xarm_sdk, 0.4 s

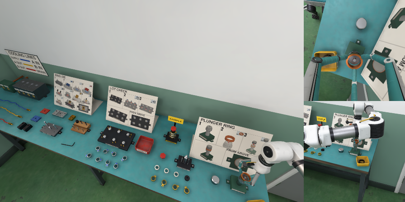R 477 -504 132, 0 0 -100, 92 -40 0, 43, tips 0 -28 199, 24 14 199, -24 14 199. Base. Camera 139 -7 1013, 72 5 -69, 6 -100 -1
arm.set_servo_cartesian([476.8, -504.0, 132.3, -179.9, 0.0, 66.3])
arm.set_gripper_position(209)
arm.move_thumb(0.0, -28.1, 198.8)
arm.move_index(24.1, 14.2, 199.2)
arm.move_middle(-24.1, 13.7, 199.2)
base.move(0.0, 0.0, 0.0)

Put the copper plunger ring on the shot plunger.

arm.set_servo_cartesian([478.0, -503.2, 127.2, -180.1, 0.1, 66.3])
arm.set_gripper_position(136)
arm.move_thumb(0.0, -16.5, 195.9)
arm.move_index(8.0, 4.7, 194.1)
arm.move_middle(-7.1, 5.7, 194.2)
